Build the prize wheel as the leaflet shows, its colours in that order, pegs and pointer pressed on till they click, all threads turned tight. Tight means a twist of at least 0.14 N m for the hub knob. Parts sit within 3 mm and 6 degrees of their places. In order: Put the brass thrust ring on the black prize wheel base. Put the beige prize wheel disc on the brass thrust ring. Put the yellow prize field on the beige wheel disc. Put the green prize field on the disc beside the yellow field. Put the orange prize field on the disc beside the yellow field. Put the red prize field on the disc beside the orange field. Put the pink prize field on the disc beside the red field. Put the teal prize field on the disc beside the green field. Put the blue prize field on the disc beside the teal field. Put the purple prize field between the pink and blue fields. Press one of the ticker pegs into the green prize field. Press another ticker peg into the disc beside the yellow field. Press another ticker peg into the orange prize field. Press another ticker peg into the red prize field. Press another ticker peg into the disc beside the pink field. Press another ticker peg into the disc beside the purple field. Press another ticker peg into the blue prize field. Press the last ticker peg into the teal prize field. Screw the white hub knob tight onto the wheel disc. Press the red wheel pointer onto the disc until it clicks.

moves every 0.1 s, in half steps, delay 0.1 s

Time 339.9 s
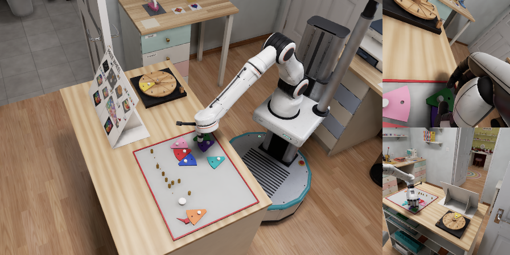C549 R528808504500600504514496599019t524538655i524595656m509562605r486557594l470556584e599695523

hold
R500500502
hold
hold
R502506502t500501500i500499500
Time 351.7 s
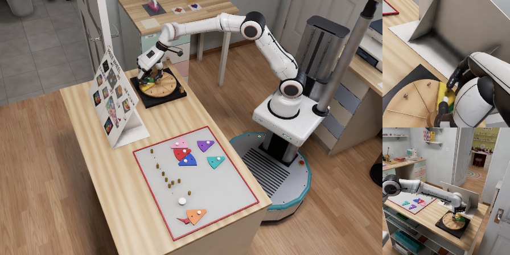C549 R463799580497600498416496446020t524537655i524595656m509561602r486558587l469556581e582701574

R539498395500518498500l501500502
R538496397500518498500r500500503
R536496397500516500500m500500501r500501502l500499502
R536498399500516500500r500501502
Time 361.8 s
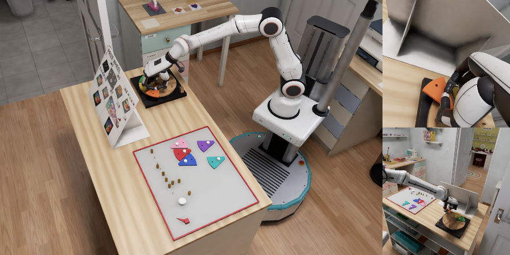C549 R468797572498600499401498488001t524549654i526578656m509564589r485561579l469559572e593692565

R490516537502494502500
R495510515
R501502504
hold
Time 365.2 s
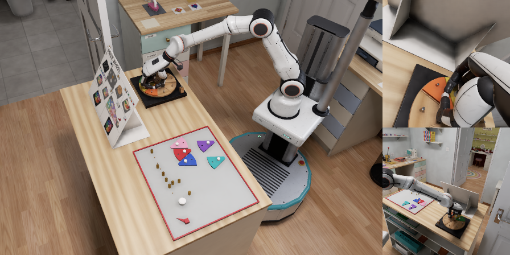C549 R466806579497600499402497481001t524549654i526579656m509564589r485561579l469559572e588695568

hold
R502498498t502508497i502492496
R502496498t500503499i500497499
Rt500499500i500501500
R502496500t500499500
R502496500t500498500i500502500
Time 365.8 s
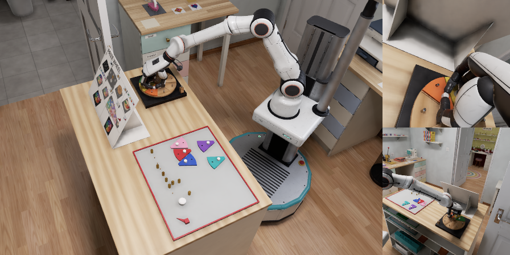C549 R466806579498600499401497484003t524547654i526580656m509564589r485561579l469559572e589695568

R502492498t500498500i500502500
R503478494t500494500i499507500m500499503r500499502l500499502
R509466485500502502500t500490500i498513500m500499508
R522474455500508502500i498513500m500499508r500497509l501497507
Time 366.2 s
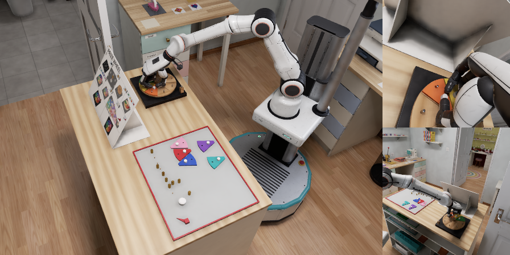C549 R466803578497600499401497484009t524543654i525585656m509563590r486560580l469559573e590694568

R536490423500514500500t500496500i499508500m500500509r500498506l501498505
R541498406500516498500m500500508l501498508
R541496406500514498500m499499507r500500503
R537498415500512500500m499499505l501499505
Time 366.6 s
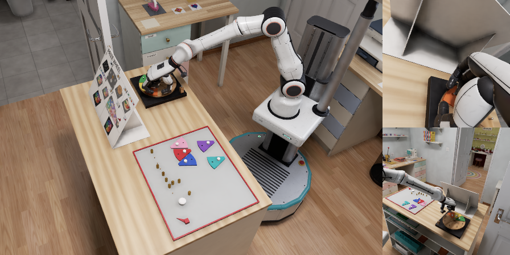C549 R474800561497600499400497494020t524537654i524595656m509563602r486558587l469556580e598689561

R536498421500512500500r500500503l501500503
R533498427500510498500m500500501r500500503
R533498427500510498500r500500503
R536500423498512498500r500500503
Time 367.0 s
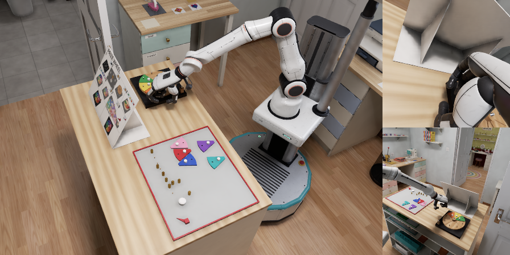C549 R481800544497600500400497503020t524537654i524595656m508561605r486558591l470556584e605685554

R536498419498514498500r500499502
R540500410500514500500
R543500404500514500500
R546498400500514498500
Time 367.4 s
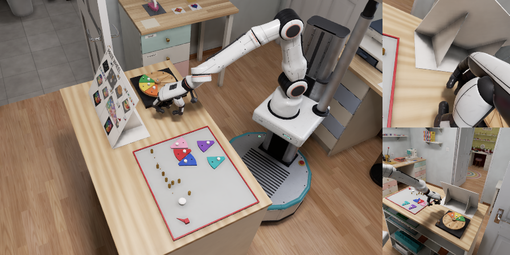C549 R490800526496600500401496513020t524537654i524595656m509561605r486557594l470556585e610683549

R545500402500516498500
R544500400498516498500
R543500404498514498500
R543502404498514498500
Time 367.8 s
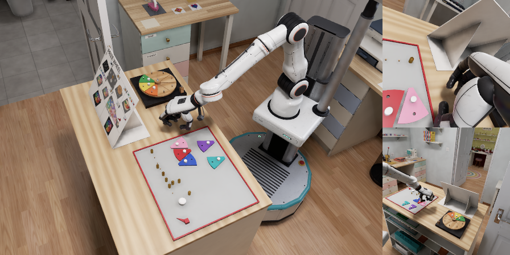C549 R499800504496600501403496525020t524537654i524595656m509561605r486557594l470556585e613683542

R542508408498514498500
R539518415500514498500
R529530438500512498500
R516542466498510498500
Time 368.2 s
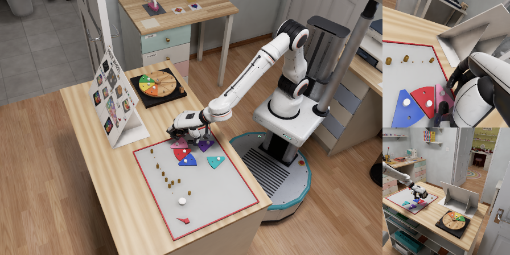C549 R508803484496600502407496536020t524537654i524595656m509561605r486557594l470556585e612685533

R506534491498506498500
hold
R502500502
hold
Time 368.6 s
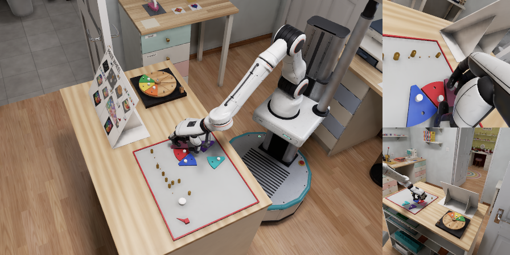C549 R509808482497600502408497540020t524537654i524595656m509561605r486557594l470556585e608688528

hold
hold
R500498502
R499498504
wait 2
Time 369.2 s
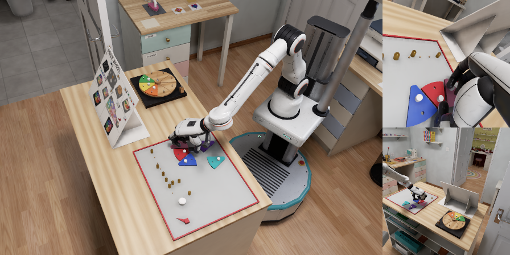C549 R509809482497600501408497539020t524537654i524595656m509561605r486557594l470556585e608688529

Rt500501500
R502504500t500505500i500495500
R500512500
R500518500
R502518502t500502500i500495500
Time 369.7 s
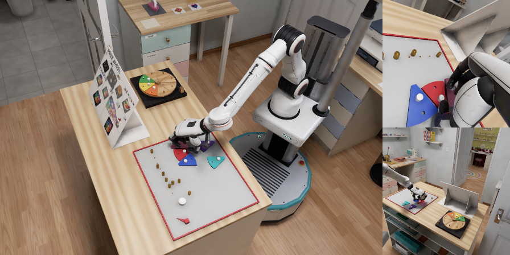C549 R509810482497600501408497539014t524542654i524592657m509561605r486557594l470556585e607689528

R502516502i500495500
R502512502t500501500i500495500
R502510502t500503500i501494499
R502508502t500503500i501494499
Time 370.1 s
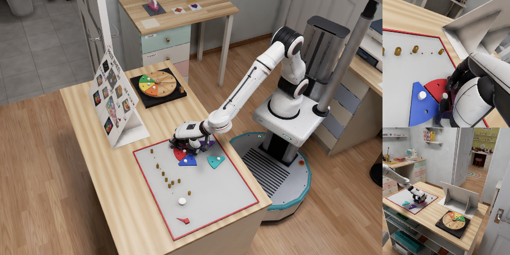C549 R509814482497600501408497539010t524543654i525588657m509561605r486557594l470556585e606690527

Rt500504500i501495500
R502502500t500504500i500496500
Ri500496500
Rt500499500i500496500
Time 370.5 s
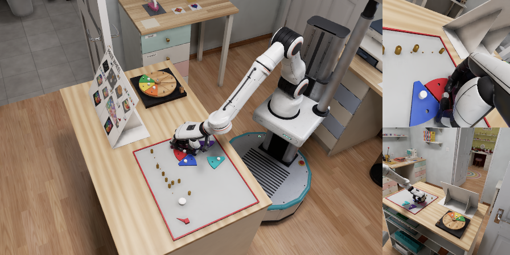C549 R508815482497600501408497539003t524547654i526582656m509561605r486557594l470556585e606690526

R502502502i500499500
Rt501503499i501497499m500500499r500500499l500500499
Rt501509497i501494497m500500496r500500496l501500496
Rt502512495i502491495m500500495
Rt501511496m500500495r500500496l501501496
Rt501511496i501491496m500500495r500500496l501501496
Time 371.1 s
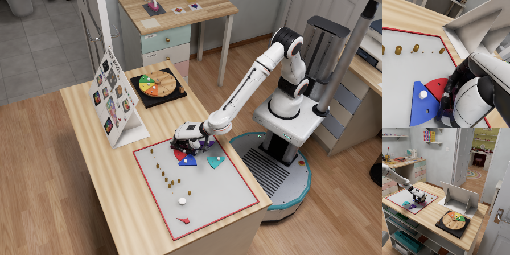C549 R509815482497600501408497539000t524549653i527579655m509561601r486557590l470556581e606690526

Rm500500496r500501496
Rm500500496r500501496l501501497
Rm500500496r500501496l500501497
hold
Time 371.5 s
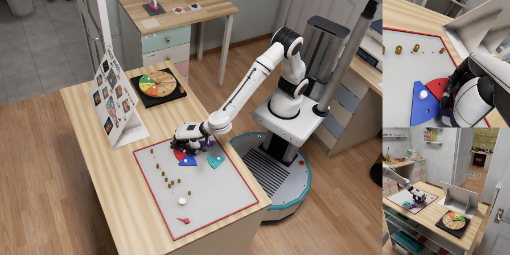C549 R509815482497600501408497539000t524549654i526579656m509562596r486557586l470557577e606690526

Rm500500496r500501496l500501497
hold
R502496502m500501497r499501497l500501498
R502490502m500502498r499502498l500501498
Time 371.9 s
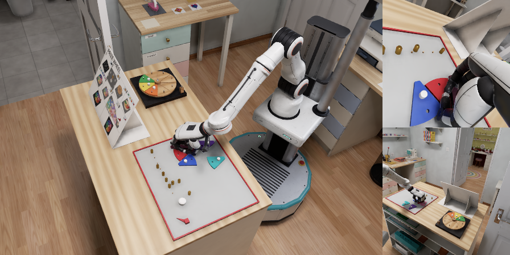C549 R509815482497600501408497539000t524549654i526579656m509562591r486558581l470558574e606690526

R502478502
R500468502500498500500
R499460504500486500500t502510496i502490495r500502499
R498458512500472500500
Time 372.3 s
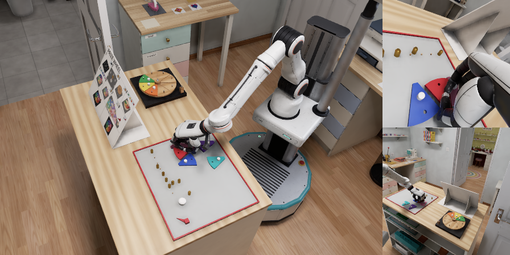C549 R509810482497600501407497538001t524550654i526579656m509564589r486560580l469559572e609688529

R491450531498464500500
R483448552498464500500
R477458571500466500500
R476472581500466500500
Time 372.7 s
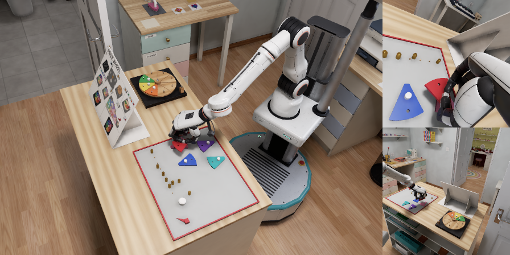C549 R506800490497600501401497512001t524550654i526579656m509564589r486561579l469559572e615683541

R477484573498470500500
R479490563498476502500
R482496558500480502500
R485498552500482502500
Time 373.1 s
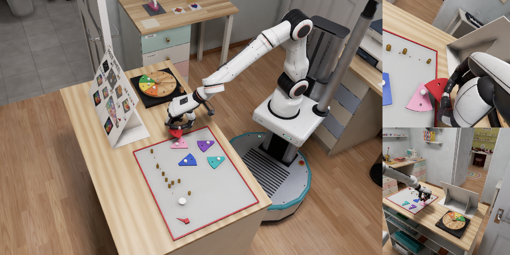C549 R501797503498600499400498492001t524550654i526579656m509564589r486561579l469559572e617681546

R486498546500484500500
R489498543500484500500
R489498541500484500500
R489498543500484500500
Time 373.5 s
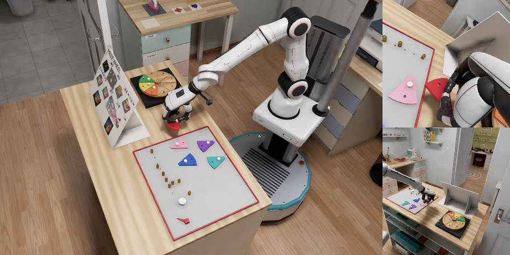C549 R498797514498600499402497478001t524550654i526579656m509564589r486561579l469559572e616681549

R487498542500484502500
R486498544500484502500
R486500544500484500500
R486500548500482500500
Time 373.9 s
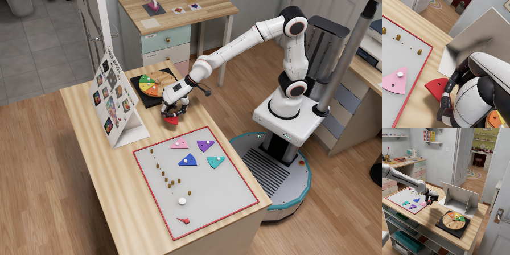C549 R495797523497600499406497467001t524550654i526579656m509564589r486561579l469559572e614682552

R482498560500476500500
R480498570500472500500
R474498579500468502500
R472500589500466500500
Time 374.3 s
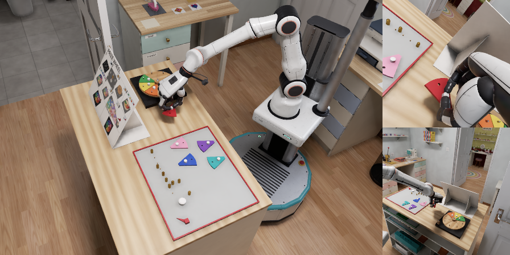C549 R490797537498600498415497448001t524550654i526579656m509564589r486561579l469559572e606685558

R472500593500466500500
R472502591500464500500
R472502591500464500500
R472500591500464498500
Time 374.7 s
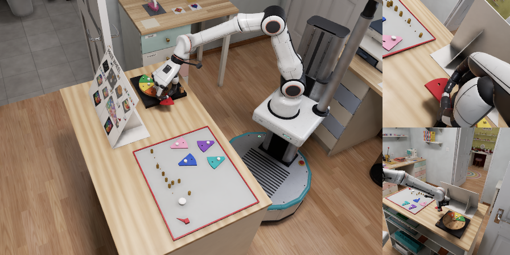C549 R483797557497600497432496427001t524550654i526579656m509564589r486561579l469559572e593692567

R475500585500466498500
R476502577502466500500
R482508560502470500500
R490518537500478498500
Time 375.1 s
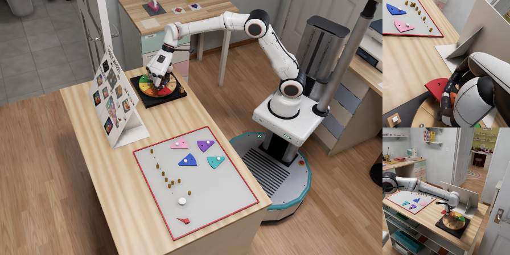C549 R478797574498600497451496413001t524550654i526579656m509564589r486561579l469559572e583701575

R495516517500486498500
R499506504
hold
hold
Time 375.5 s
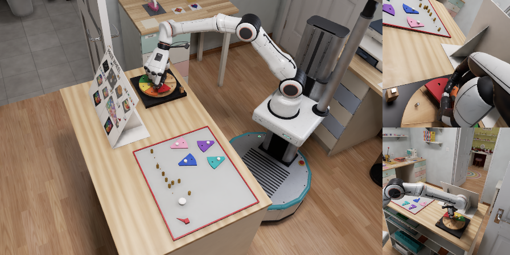C549 R476800579499600496462496408001t524550654i526579656m509564589r486561579l469559572e577708579

R502500500502500500500
hold
R502500498
R502504498500498500500
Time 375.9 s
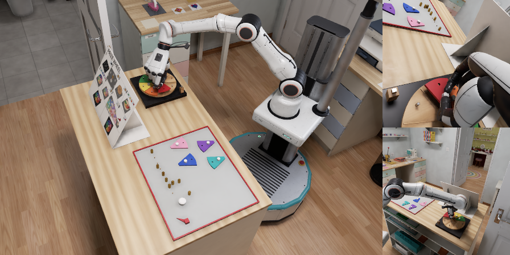C549 R476800579499600497462497408001t524550654i526579656m509564589r486561579l469559572e577708579

R502508498
R502508498
R502504498
R500502498
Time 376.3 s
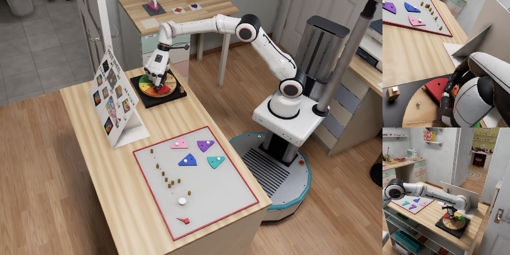C549 R476802579499600497463497407001t524550654i526579656m509564589r486561579l469559572e577709579

R500504498
R502504498
R504502501
R502500500
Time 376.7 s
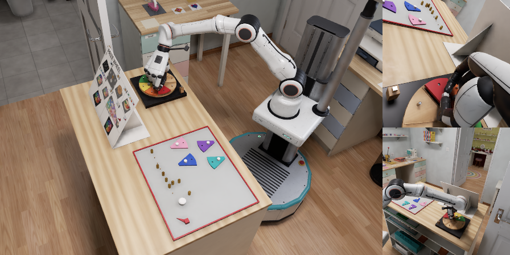C549 R476803578499600497463497407001t524550654i526579656m509564589r486561579l469559572e576709579

hold
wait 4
R504498499
R505498497
hold
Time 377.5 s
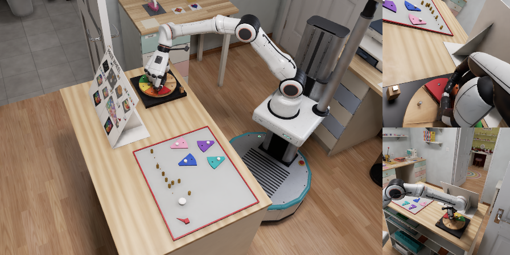C549 R476804578499600497463497407001t524550654i526579656m509564589r486561579l469559572e576709579

hold
R500502498500492500500
R501508496500490500500
R504508499500506500500
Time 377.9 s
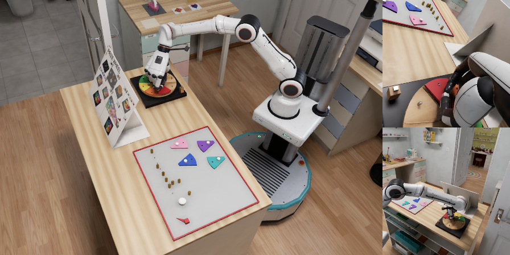C549 R476804578499600497466497406001t524550654i526579656m509564589r486561579l469559572e575710579

R508502501500520500500
R504500499500504500500
R499500496500482500500
R498504498500490500500
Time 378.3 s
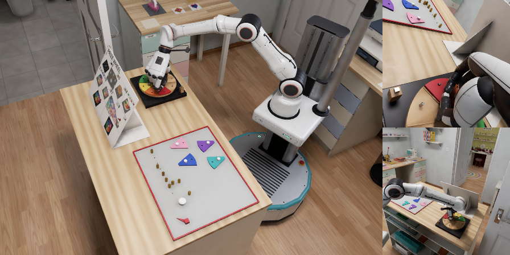C549 R477805578499600497461497408001t524549654i526579656m509564589r486561579l469559572e577708579

R502504500500508500500
hold
R504502501500504500500
hold
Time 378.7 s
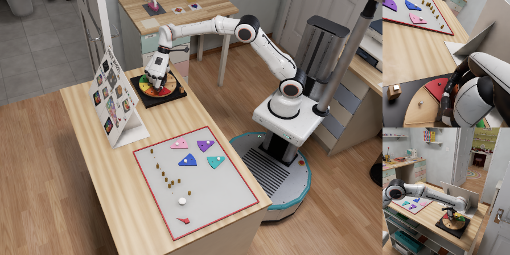C549 R476805578499600497463497407001t524550654i526579656m509564589r486561579l469559572e576709579

hold
R502498498
R504496499
R506494501500512500500
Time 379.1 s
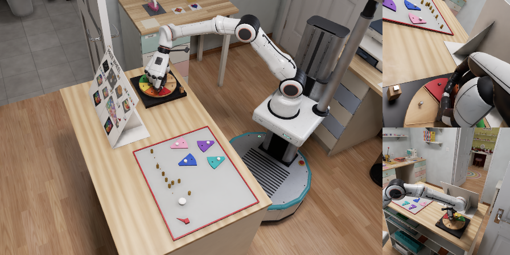C549 R476805578499600497462497408001t524549654i526579656m509564589r486561579l469559572e576709579

R506496503500520500500
R502498500502500502500
R499500496502482502500
R500500498500496500500
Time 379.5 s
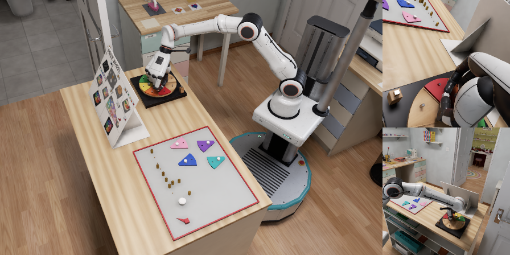C549 R477805578499600497457497410001t524550654i526579656m509564589r486561579l469559572e578707579

R506500503500518498500
R506500501500512500500
R500502498500494502500
hold
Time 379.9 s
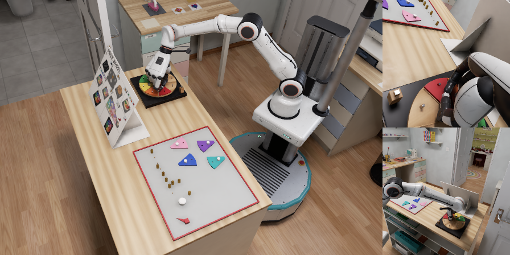C549 R477805579499600497456497410001t523550654i526579656m509564589r486561579l469559572e578707579

hold
hold
R502496498t502508497i501492496
Rt501503499i501497499
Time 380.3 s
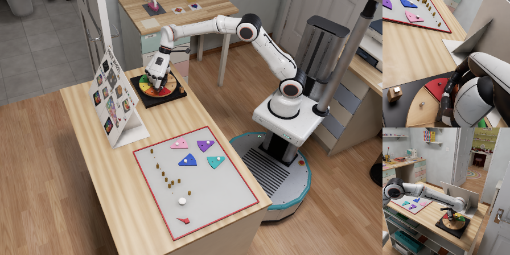C549 R477806578499600497458497409001t524550654i526579656m509564589r486561579l469559572e577708579

R502496498500498500500t500499500i500501500
Rt500499500
R502496498t500498500i500502500
R502494498t500498500i500502500
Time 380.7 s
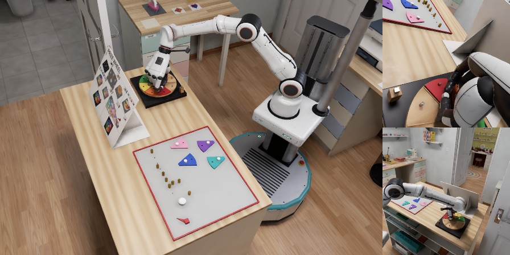C549 R477805578499600497459497409003t523548654i526581656m509564589r486561579l469559572e577708579

R503480494500498500500t500495500i499508500m500499502r500499502l500499502
R505466485500494500500t500489502i498513500m500499508
R512474455500484500500t500491501i498512500m500499508r500497509l500499506
R522490423500474500500t501495500m500500509r500498506l502496506
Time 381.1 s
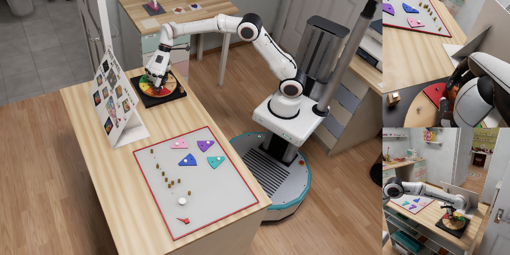C549 R477801576499600497462496408015t523540655i525591656m509562594r486560581l469558574e578707578

R527498403500470500500m500500508r500496506l501498508
R525498401502470500500m500500507r500499507
R528498397500470498500l500501504
R528498399498470498500m500500502l501500503
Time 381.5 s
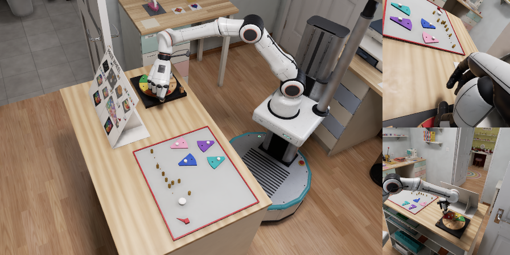C549 R483800555499600497484497401020t524537655i524595657m509562604r486556591l469556582e579704570

R527498401498470500500
R528498399498470500500r500500501
R528498397500470500500
R528498399500470498500
